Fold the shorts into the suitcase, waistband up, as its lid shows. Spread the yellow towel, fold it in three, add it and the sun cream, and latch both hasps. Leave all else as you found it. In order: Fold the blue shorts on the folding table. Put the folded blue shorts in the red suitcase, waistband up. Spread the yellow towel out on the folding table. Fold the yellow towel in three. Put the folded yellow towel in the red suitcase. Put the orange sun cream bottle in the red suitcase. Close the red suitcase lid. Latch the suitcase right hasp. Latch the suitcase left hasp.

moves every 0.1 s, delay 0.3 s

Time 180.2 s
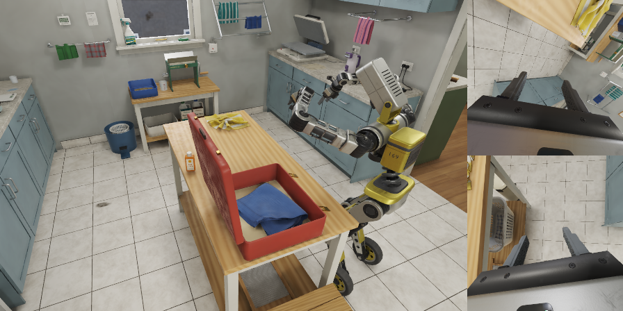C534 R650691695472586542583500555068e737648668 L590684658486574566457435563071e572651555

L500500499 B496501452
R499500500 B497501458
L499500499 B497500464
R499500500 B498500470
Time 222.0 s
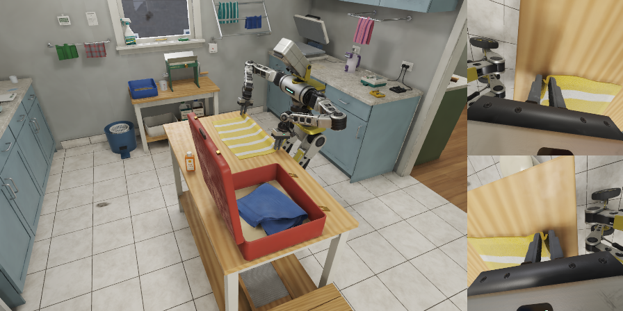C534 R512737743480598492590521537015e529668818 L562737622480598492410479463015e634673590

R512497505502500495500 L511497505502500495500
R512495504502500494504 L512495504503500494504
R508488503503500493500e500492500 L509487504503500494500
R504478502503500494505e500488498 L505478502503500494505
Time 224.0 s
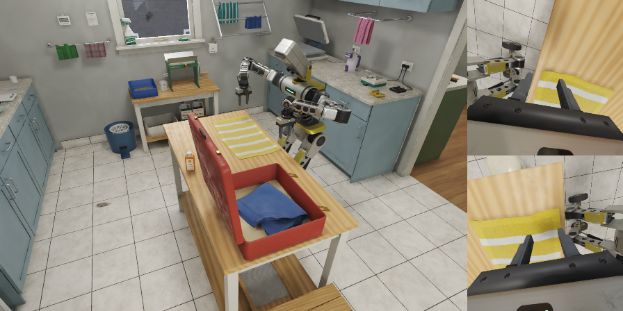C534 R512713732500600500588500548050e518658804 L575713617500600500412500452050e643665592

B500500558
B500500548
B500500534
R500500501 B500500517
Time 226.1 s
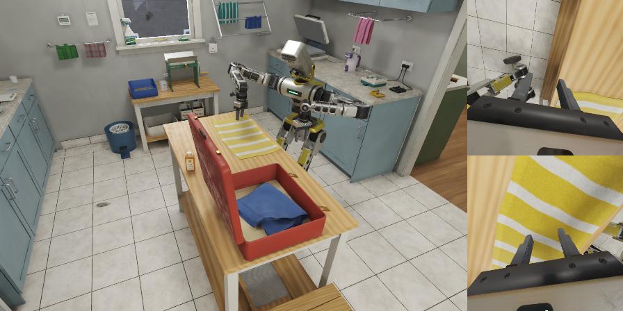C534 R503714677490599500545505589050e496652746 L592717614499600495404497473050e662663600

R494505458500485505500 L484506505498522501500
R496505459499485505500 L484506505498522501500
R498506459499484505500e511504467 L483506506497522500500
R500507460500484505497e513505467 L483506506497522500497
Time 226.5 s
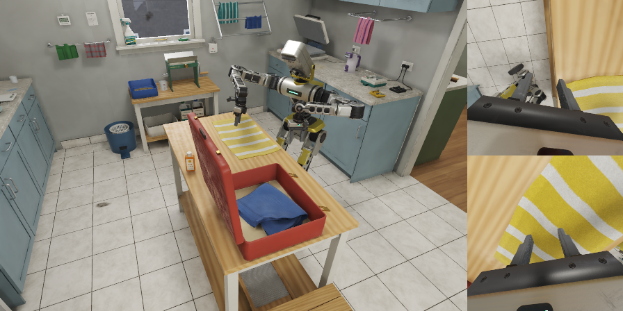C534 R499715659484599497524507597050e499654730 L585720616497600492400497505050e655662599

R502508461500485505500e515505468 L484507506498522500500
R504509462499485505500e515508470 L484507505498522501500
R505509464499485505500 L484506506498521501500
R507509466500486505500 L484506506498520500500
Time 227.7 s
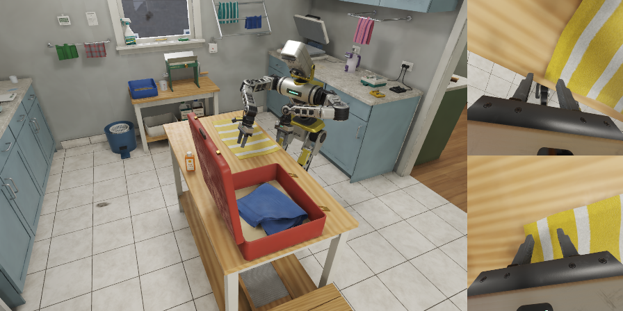C534 R505727612471594481458505591047e521667693 L565728623488599490446502584047e636664598

R503503490500496502500 L495502502499506500500e495498501
R501501497 Le499500500
R500500500
hold
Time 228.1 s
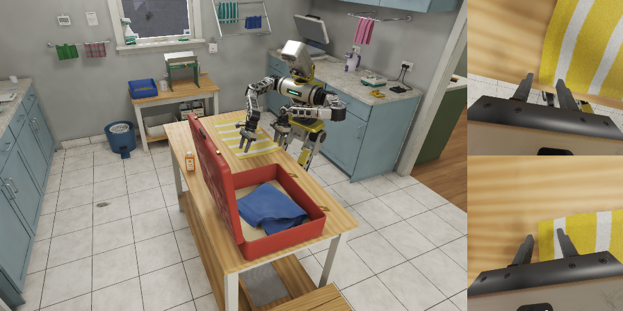C534 R509729604470593478447503585047e527671688 L561729625486598490462503592047e633664599

hold
hold
R500513500504500502500 L500513500505500502500
R499524500507500504500 L499525501508500504500
R501523500506500504500 L500524500506500503500
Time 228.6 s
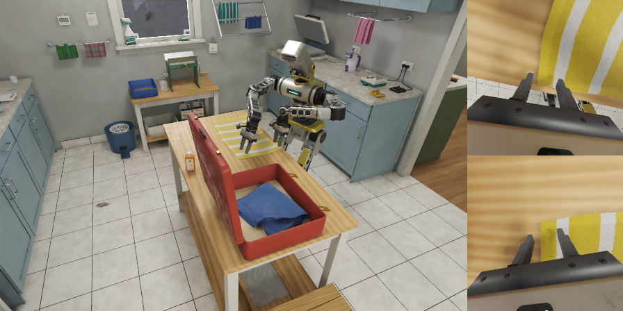C534 R509729604470593477447503585047e527671688 L561730625486598490462504592047e633664599

R500514501502500502500 L500515501
R499508501 L500509501
R500506500 L500506500
R500504499 L500504500
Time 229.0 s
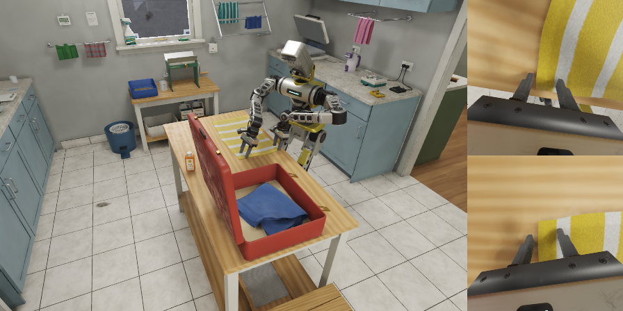C534 R509737604466593484447495584047e534677684 L561737625482598498462495592047e636670598

R500502500500500500492 L500503500500500499492
R500502501 L500503501
R499502502500500499490 L500503502500500500492
R498502503 L499503503500500500500
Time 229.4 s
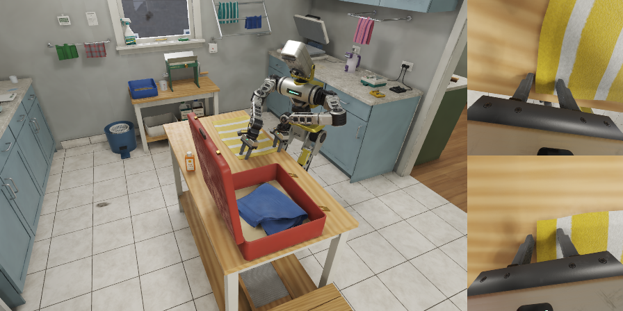C534 R508739604465592484447495584047e535678684 L561740625481598498462495592047e635671597

R498502503500500500490 L499503503500500499493
R497502503500500500500 L499503504
R498503503500500499494e495495502 L499503504500500500492
R497502504e494495503 L499503505
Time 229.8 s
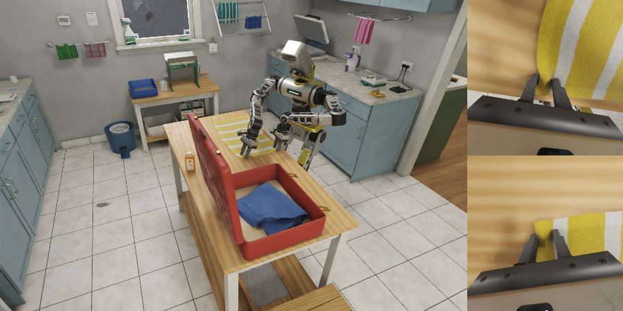C534 R508739605465592484447494584022e532677685 L560740626481598499462494592023e635671598

R497502504500500500493 L499503504500500499494
R497502504 L499503504
R498503503 L499503503500500499495
R497502504 L499503504
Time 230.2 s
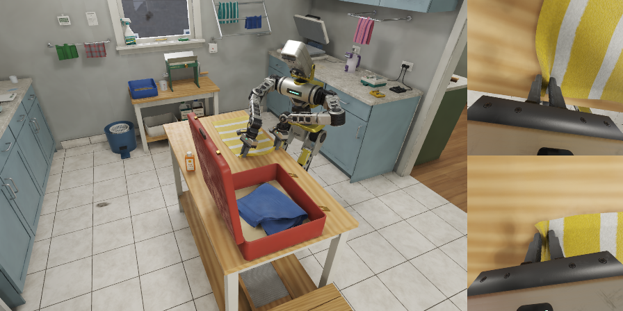C534 R507739606465592484447495584009e530676686 L560740628481598499462494592009e633671598

R497502504 L499503504
L499503503
L500503502500500500500
hold
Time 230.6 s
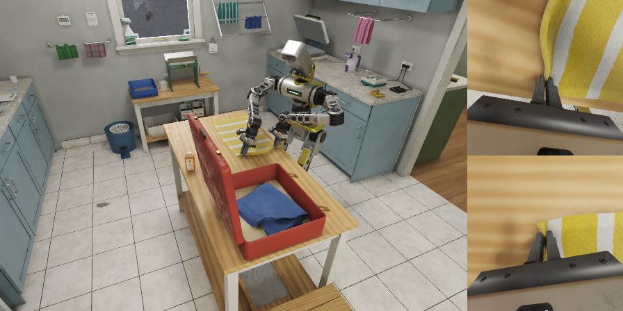C534 R506739608465592484446495584009e528675687 L559740629482598498462495592005e632671598

hold
R498496502500501499500 L499497502
R497490504499502498500 L498491504
R496485505499502498495 L497486506
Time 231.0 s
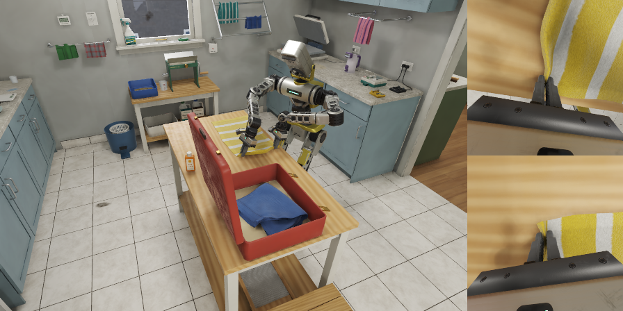C534 R506739608465592484446495584009e528675687 L559740629482598498462495592005e632671598

R497484506498501498500 L497484507499500500500
R497484508498501498500 L496484508
R496483509498502498500 L496484509499500499500e492486503
R496483510498502498500 L495482510e490486504
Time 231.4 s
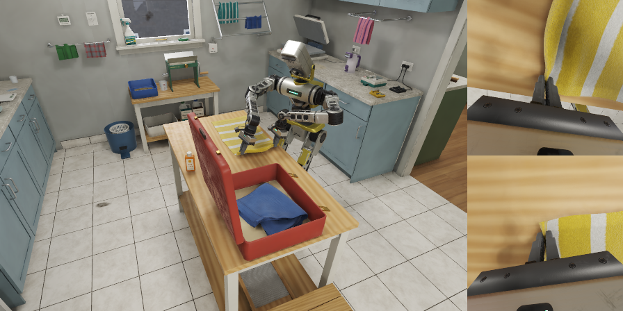C534 R505735609467593483448497586004e523671691 L558735631482598498462495592005e630669598

R495482512498502498500 L495482512
R494481513498502498500 L494482513499500500500
R494481514498502497500 L494481513
R494479514497502497500e487484518 L494479514499500499500
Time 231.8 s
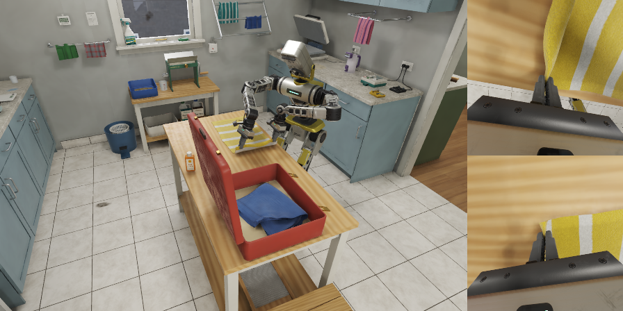C534 R503727614469593481450501587004e517665697 L556728636482598497462496592005e626663600

R494479514497503497500 L494478515
R494480516497503497500 L493479516
R493483518497502498500 L492483517499500500500
R491486521497502498500 L491486520
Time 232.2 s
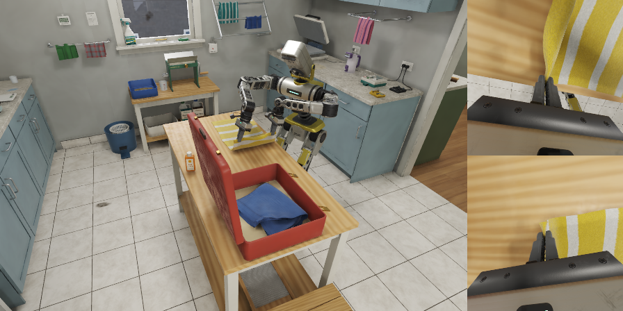C534 R501718620472593478453507588004e511658705 L554719642483598496462498592005e621658603

R489489523497503497500 L490489523499500499500
R489491525497503497500 L489491525e477488516
R489494526497502497500 L488494527499500500500
R489498527497502497500 L488498527
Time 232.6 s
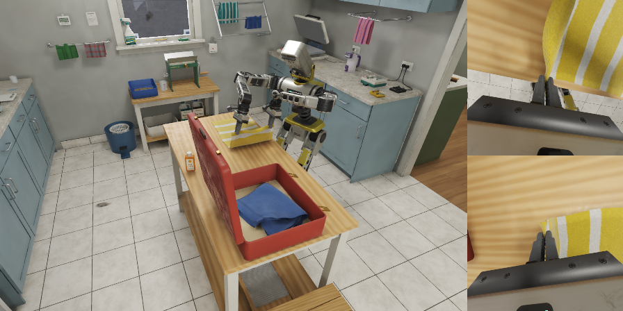C534 R497711628474593475456512589004e505655716 L550711650483598495462499592005e613654607

R488501527497503497500e489499531 L489501527499501500500
R488504526497503497500 L489504526
R489507526497502498500 L489507526499500500500
R490510524497502498500 L489509524
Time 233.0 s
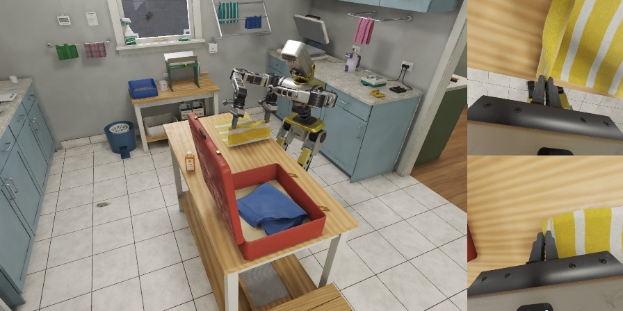C534 R492709640477593471460518590004e499654730 L545709662484598493462500592005e603651615

R491511522497503497500 L490511522499500500500
R492514519497503497500 L492515519499500499500
R493518517497502498500 L493518516499500499500e485505515
R494521514497502498500 L494520514499500500500e487505514
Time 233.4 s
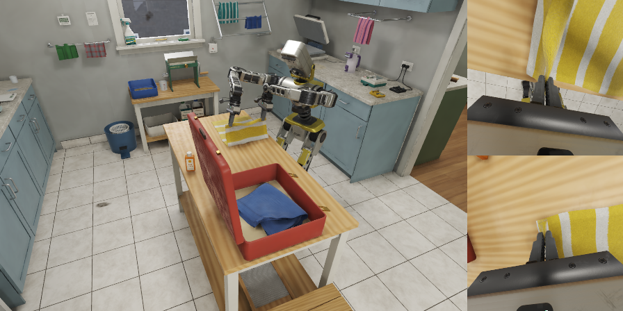C534 R487712651480592468464524590004e495657742 L540712673484598492462502593005e593652623

R494521513497502498500 L494520513
R494520513497502498500 L495520513499500500500
R495519512497502498500e499508515 L495519512
R495517511497502499500e500505513 L495517511
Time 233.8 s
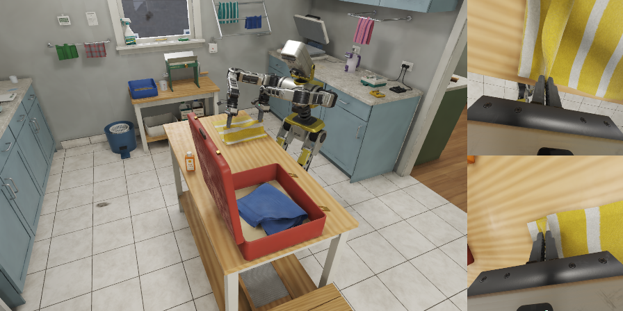C534 R484720658482591464468529590004e494663751 L537721680485598490462503593005e587655629

R496516510497502499500 L496516510499500500500
R496515509497501498500 L496515509
R496514509498501498500 L496514509
R497513508498501499500 L496513507
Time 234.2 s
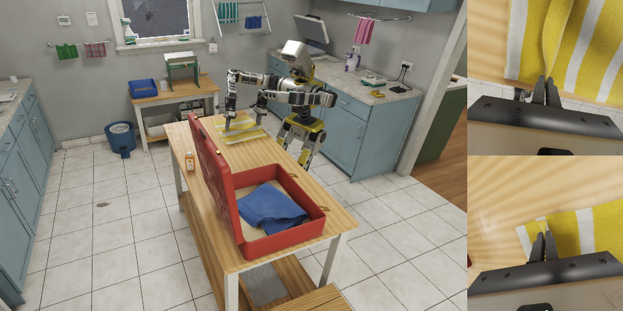C534 R482728664482590461471534590004e493666757 L535729685485598490462504592005e582659634

R498511506498501499500 L498511506
R498506504 L499506504499500500500
hold
hold
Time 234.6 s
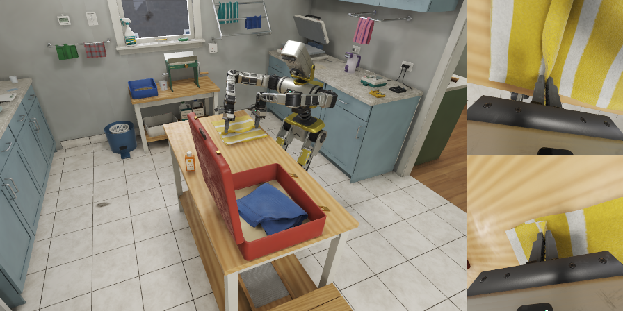C534 R481734667484589458473537589004e494669761 L533735689485598489462505592005e580663637

hold
hold
R497502501 L497503501
R495504503500500500510 L495505504500500499510
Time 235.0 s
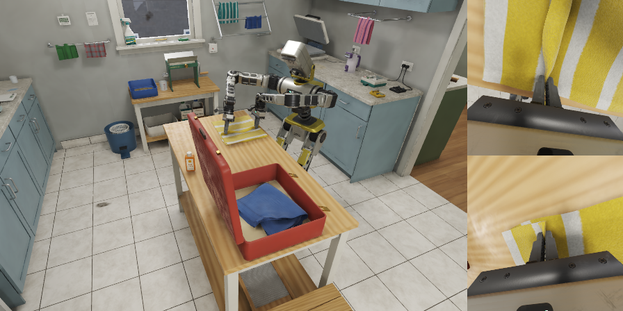C534 R480735668484589458474537589004e494669761 L533736690485598488462505592005e579663638

R495504506500500500508 L496505506500500499507
R496502507500500500510 L497502507500500500516
R497501508 L496501508
R496500510500501500514 L495500510500500500514
R495500513 L495500513
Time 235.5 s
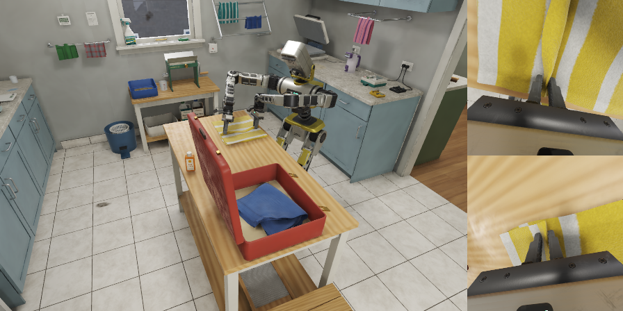C534 R478737670484589458474537589012e494670763 L531738691486598489462505592012e578665640

R494500515 L495500514e495499513
R494499514 L495499514
R495497512500500500504 L495496513500500500504
R496488509 L496488510
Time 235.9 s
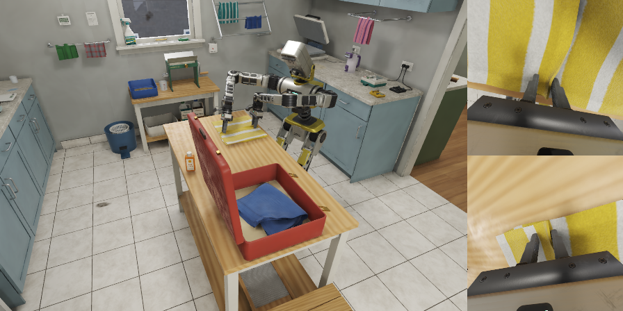C534 R477737674484589458475537589026e494671767 L529738695486598489462505592026e576665644

R497477507500499500506 L497478507500500501506
R499469504 L498470504
R500467502500500500506 L499466502500500500506
R499468501e502489502 L499467500
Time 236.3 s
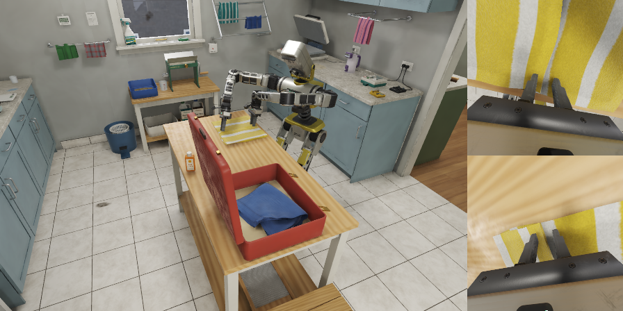C534 R474734679484589458474537589030e496671772 L527735701487598489462506592030e574664649

R499472500 L500473500
R500484499 L500484500
Le501494501
R500500500
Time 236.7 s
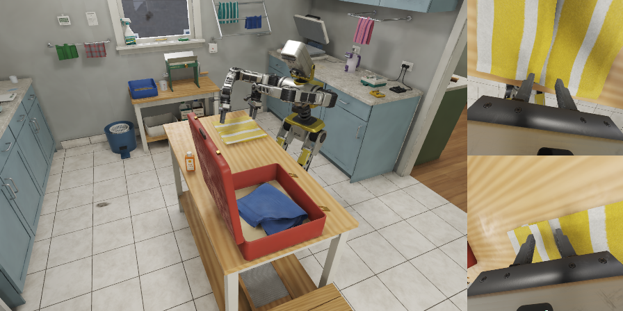C534 R474720681484589458474538589042e497667775 L527721702486598489462505592042e575658650

R500500500
B500500499
B500500493
L500500500 B500500482
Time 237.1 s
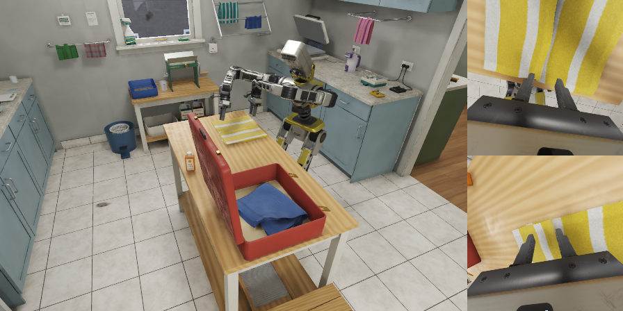C534 R474716680484589458474538589042e497665774 L527717702486598488462505592042e576656650

B500500468
R499500502 B500500456
L500500501 B500500446
R500500501 B500500438
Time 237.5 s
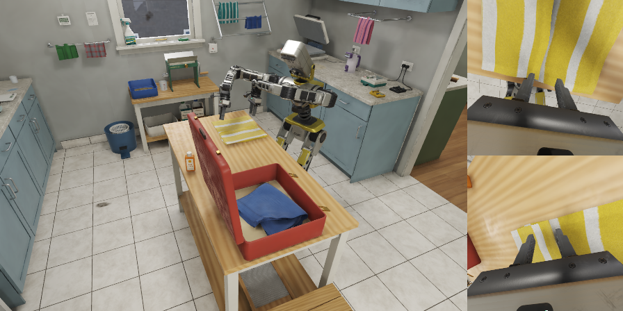C534 R473716686482589458477537590042e500665781 L526717705485598489466505594042e572656652

L500500501 B500500431
B500500427
B500500426
B500500427
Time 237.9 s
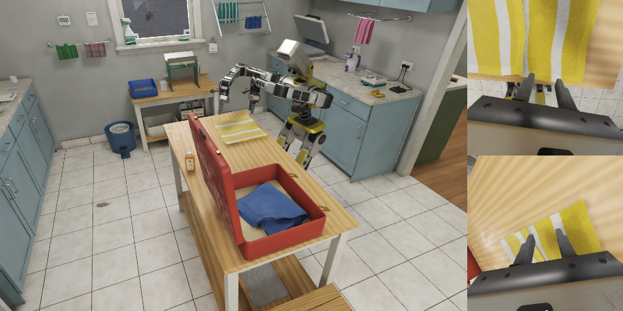C534 R469716711475589462493538592042e514665801 L525717721484598492482505598042e560656661

R500500500 B500500431
B500500437
B500500445
B500500455
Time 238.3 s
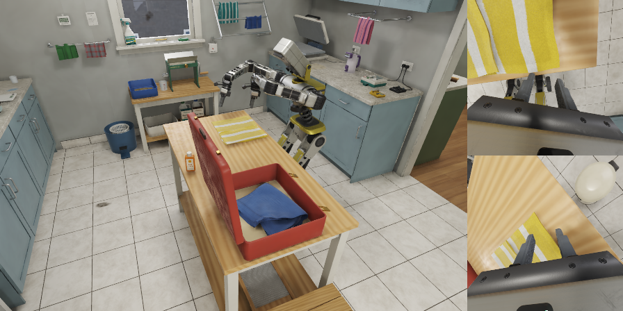C534 R470716741468589468512538592042e529665817 L527717739482598495502505600042e551656672

R500500499 B500500466
B500500479
L499500499 B500500492
R499500498
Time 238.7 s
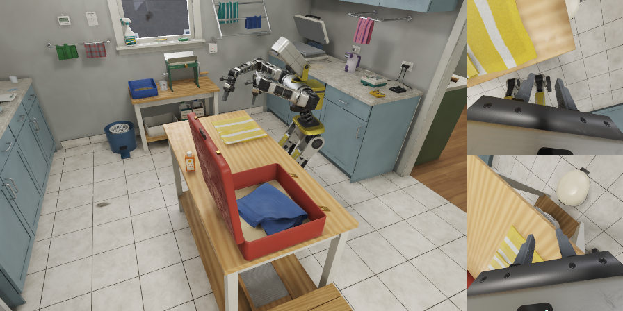C534 R477716767463589474529538588042e550665832 L532717755482598498521505598042e543656685

hold
R500500500
hold
hold
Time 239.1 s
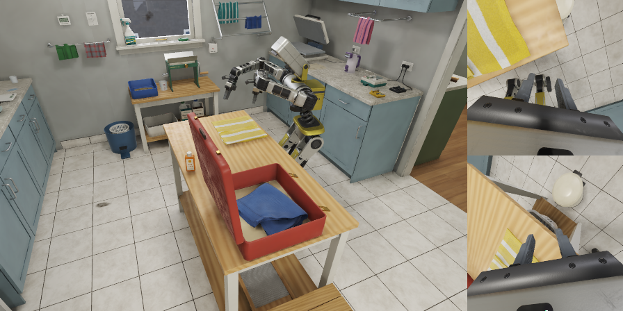C534 R478716770462589475531538587042e551665833 L533717757482598499523505597042e542656686

hold
R501500506501498500500 L497500488500499501500
R502500513502496499500 L494500476500498501500
R504500515502495499500 L491500469500497501500
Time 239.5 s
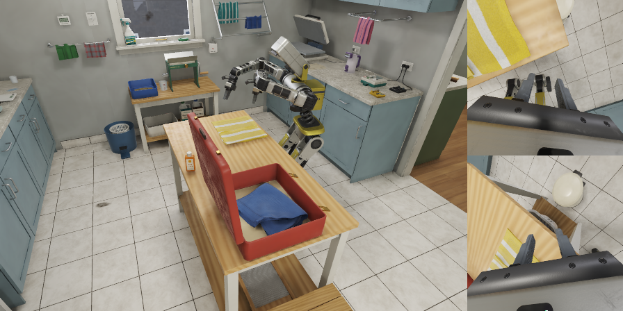C534 R478716770462589475531538587042e551665833 L533717757482598499523505597042e542656686

R506500514502494499500 L488500466500496501500
R507501514503493499500 L486500463500496502500
R508501513504493499500 L483500462500496502500e498496466
R510501511504493499500 L479500463499496502500e500496468
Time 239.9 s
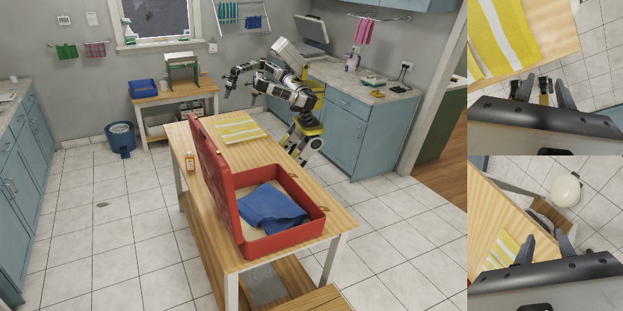C534 R479716776465590475525535590042e555667835 L529717744480598499519505598042e540655673

R512501510504492499500 L476499465499495502500e501498470
R513501509504492499500 L471500470500495502500e501501476
R515501506504492499500 L465500475500495502503e501502482
R519502502504491499500 L457501477500495503500e500505488
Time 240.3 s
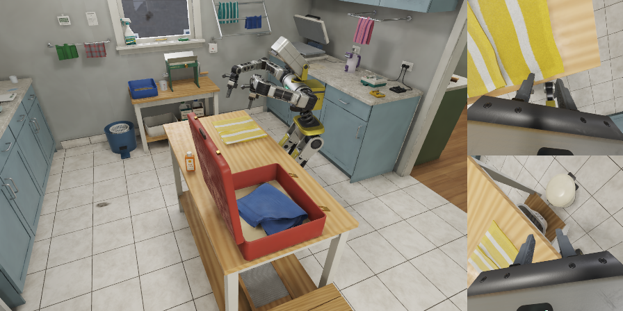C534 R484717781469592477514529595042e558667838 L520717728477597497512506599042e540654659

R524503497504491499500 L450502479500495503500e499507493
R528503489504491498500 L444503478500494503500e497511499
R530504483504491498503 L442504478500494503500e496512504
R527505478504491499500 L445506480500495503500e496511509
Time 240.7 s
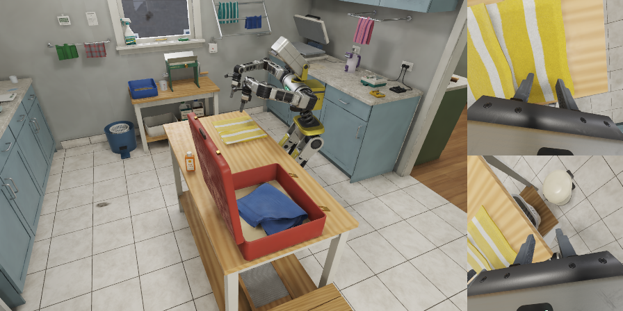C534 R491717783473594478504524597042e561668839 L505717719474596495505506600045e540655653

R524505475504491499500 L452506483500495503500
R518506472504491498500 L464506489500495503500
R513507470504491498500 L475506495500495503500
R512508469504491499500 L481508502500495503500
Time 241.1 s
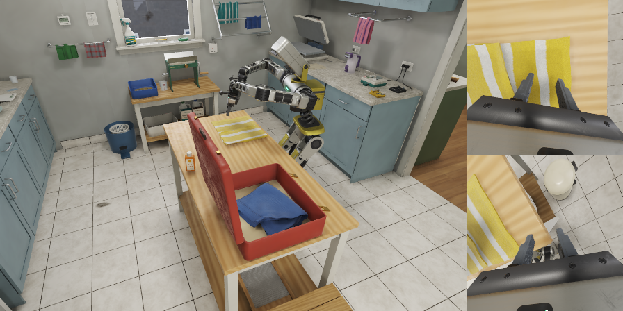C534 R504719773477596481489517598045e562668840 L478720708471595493495506600045e538661656

R512509468504492499500e474489481 L484509507500495503500
R510510467503492499500 L486509511500496503500
R509510467503493499500 L487510513500496503500
R508510468503494499500 L489510515500496502500
